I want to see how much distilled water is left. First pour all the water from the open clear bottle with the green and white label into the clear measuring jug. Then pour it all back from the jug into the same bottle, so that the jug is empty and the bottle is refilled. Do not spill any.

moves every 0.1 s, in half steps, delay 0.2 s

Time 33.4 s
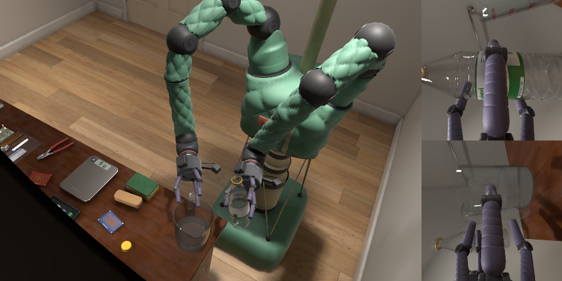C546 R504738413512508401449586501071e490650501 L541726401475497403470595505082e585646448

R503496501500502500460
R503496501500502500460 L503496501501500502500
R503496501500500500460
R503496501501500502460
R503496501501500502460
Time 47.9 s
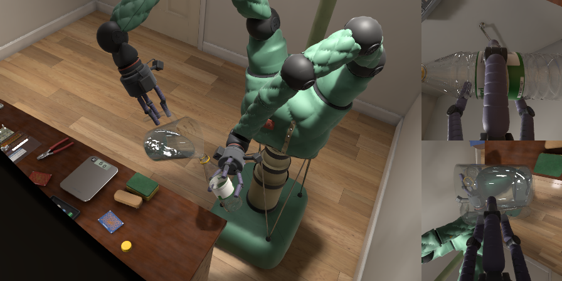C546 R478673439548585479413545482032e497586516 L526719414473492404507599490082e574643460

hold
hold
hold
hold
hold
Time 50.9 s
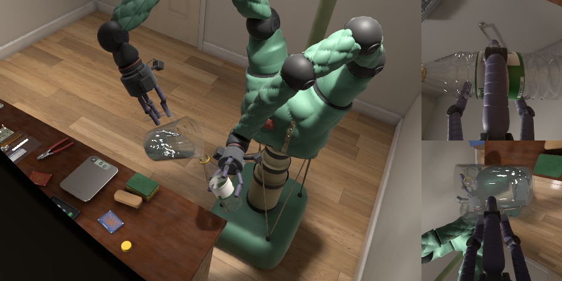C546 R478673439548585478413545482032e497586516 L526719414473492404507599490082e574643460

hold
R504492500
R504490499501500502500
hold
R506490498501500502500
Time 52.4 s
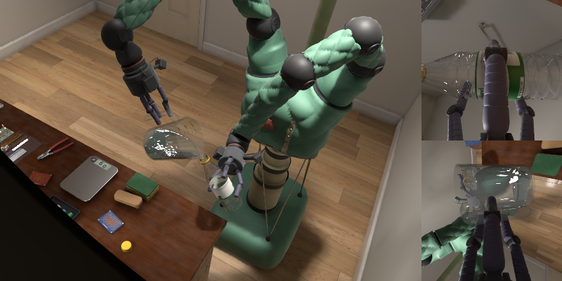C546 R479672438544588481411542484032e499584516 L526719414473492404507599490082e573643460

R504490500
R504490500500500500500
R504490500501500502500
hold
hold
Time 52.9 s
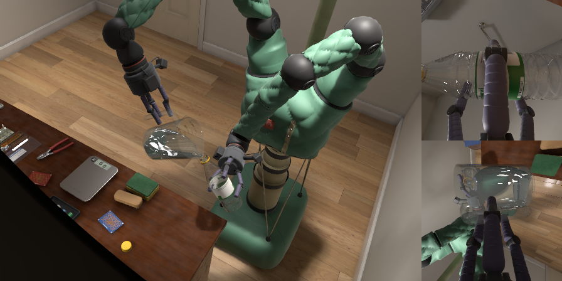C546 R479672438543588481410541484032e500584516 L526719414473492404507599490082e573643460

R505492502
R504492500500500500500
R504490500501500502500
R504490500
hold
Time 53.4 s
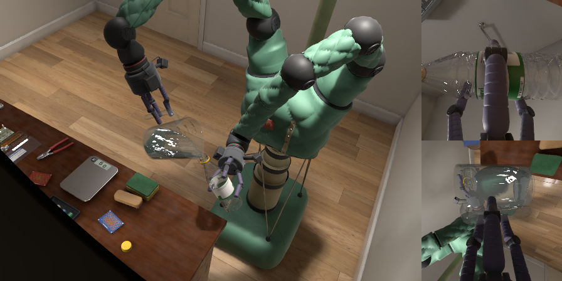C546 R479671438542589482410540484032e500584516 L526719414473492404507599490082e573643460

hold
R505492502500500500500
R504490500501500502500
hold
R504490500
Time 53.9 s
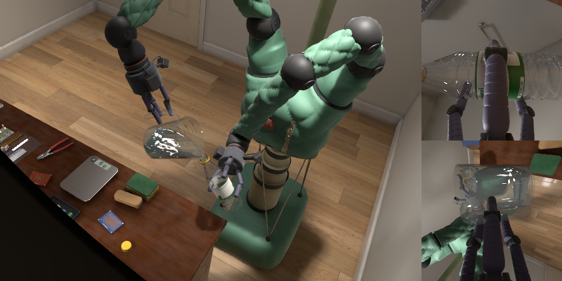C546 R479671438541589482409539484032e501583516 L526719414473492404507599490082e573643460

hold
hold
hold
hold
R504492500
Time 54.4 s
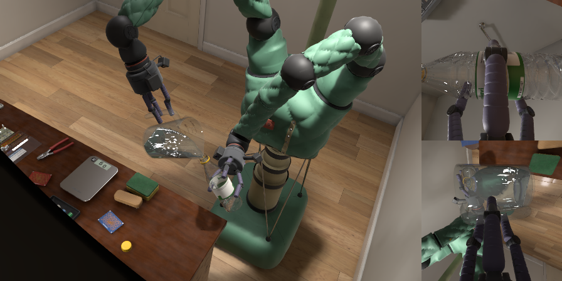C546 R480670438541590483409538484032e501583516 L526719414473492404507599490082e573643460

R504492500499500503500
hold
hold
hold
hold
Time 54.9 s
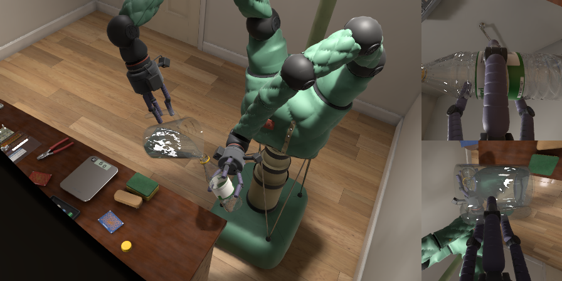C546 R480670437539590482408537484032e501582516 L526719414473492404507599490082e573643460

hold
hold
hold
hold
R504492500500500500500
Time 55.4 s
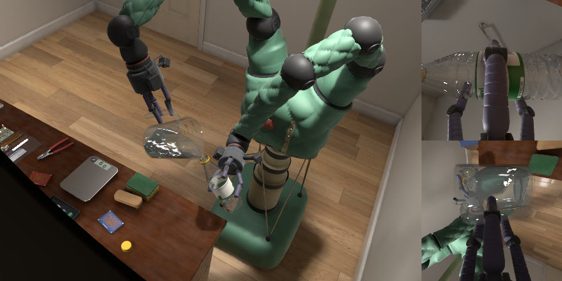C546 R480670437539590482408537484032e501582516 L526719414473492404507599490082e573643460

hold
hold
hold
hold
hold
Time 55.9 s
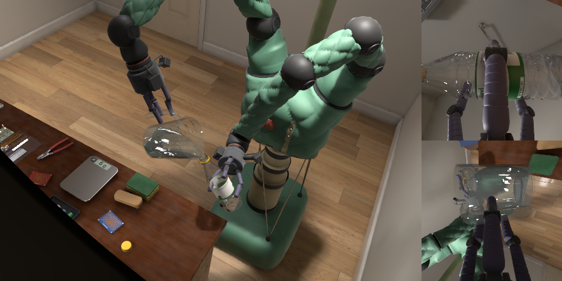C546 R480670437539590483408537484032e501582516 L526719414473492404507599490082e573643460

hold
hold
hold
hold
hold
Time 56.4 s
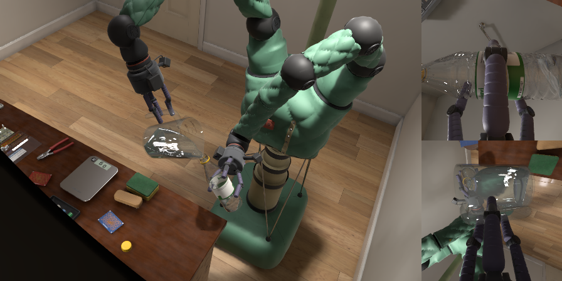C546 R480670437539590483408537484032e501582516 L526719414473492404507599490082e573643460

hold
hold
hold
hold
hold
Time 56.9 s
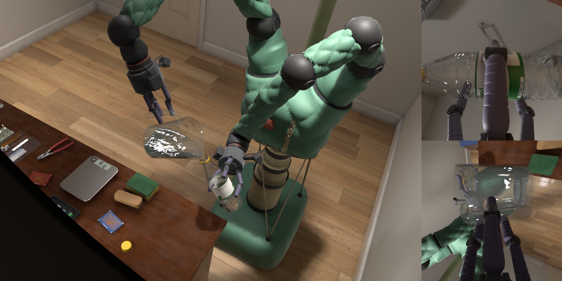C546 R480670437539590483408537484032e501582516 L526719414473492404507599490082e573643460

hold
hold
hold
hold
hold
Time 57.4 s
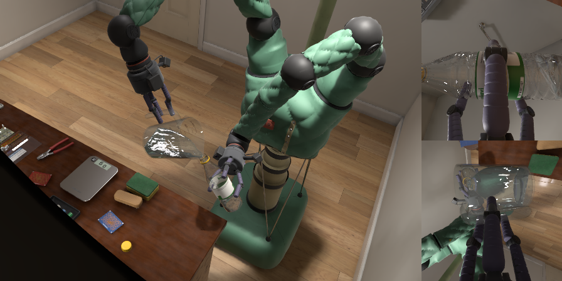C546 R480670437539590483408537484032e501582516 L526719414473492404507599490082e573643460

hold
hold
hold
hold
hold
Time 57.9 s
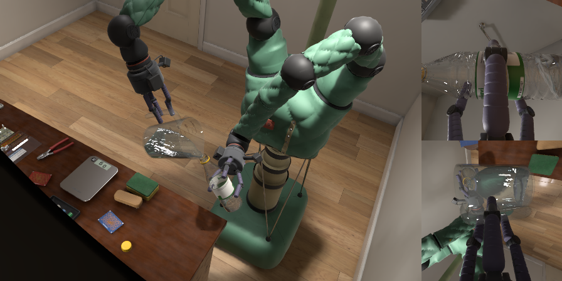C546 R480670437539590483408537484032e501582516 L526719414473492404507599490082e573643460

hold
hold
hold
hold
hold
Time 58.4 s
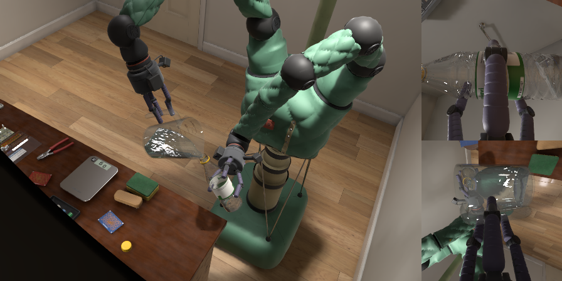C546 R480670437539590483408537484032e501582516 L526719414473492404507599490082e573643460

hold
hold
hold
hold
hold
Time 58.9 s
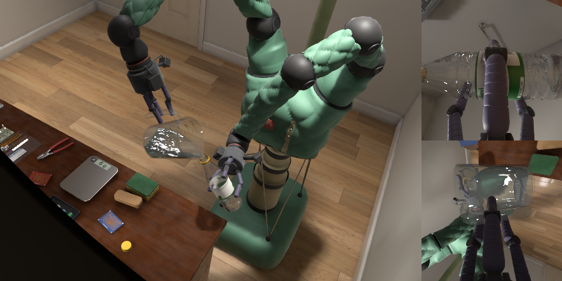C546 R480670437539590483408537484032e501582516 L526719414473492404507599490082e573643460

hold
hold
hold
hold
hold
